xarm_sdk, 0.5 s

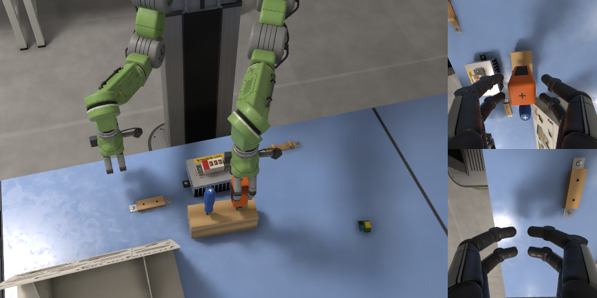R 368 -376 81, 0 0 -100, 100 0 0, 16, tips 18 -16 131, 18 16 131, -18 16 130, -18 -16 131. L 602 -70 210, -1 1 -100, 98 -18 -1, 62, tips 19 39 146, 18 -39 147, -18 -39 146, -18 39 146. Base. Camera 1252 -358 1319, -56 20 -81, 28 96 5
right.set_servo_cartesian([367.9, -375.6, 81.4, 179.9, -0.2, 90.2])
right.set_gripper_position(106)
right.move_thumb(18.4, -16.0, 131.0)
right.move_index(18.4, 15.6, 130.6)
right.move_middle(-18.4, 15.8, 130.1)
right.move_ring(-18.4, -15.7, 130.7)
left.set_servo_cartesian([601.5, -70.0, 209.9, -179.6, -0.4, 79.6])
left.set_gripper_position(420)
left.move_thumb(18.7, 39.0, 146.5)
left.move_index(18.4, -39.4, 146.6)
left.move_middle(-18.4, -38.6, 146.1)
left.move_ring(-18.4, 39.4, 146.4)
base.move(0.0, 0.0, 0.0)

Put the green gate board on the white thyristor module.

right.set_servo_cartesian([367.6, -375.6, 81.5, 179.9, -0.1, 90.2])
right.set_gripper_position(107)
right.move_thumb(18.4, -16.5, 131.0)
right.move_index(18.4, 15.7, 130.6)
right.move_middle(-18.4, 15.9, 130.0)
right.move_ring(-18.4, -15.4, 130.5)
left.set_servo_cartesian([597.8, -63.6, 264.6, -179.6, -0.4, 79.6])
left.set_gripper_position(203)
left.move_thumb(18.7, 24.1, 146.5)
left.move_index(18.4, -23.0, 146.2)
left.move_middle(-18.4, -23.3, 145.8)
left.move_ring(-18.4, 23.1, 146.0)
base.move(0.1, 0.1, 0.0)
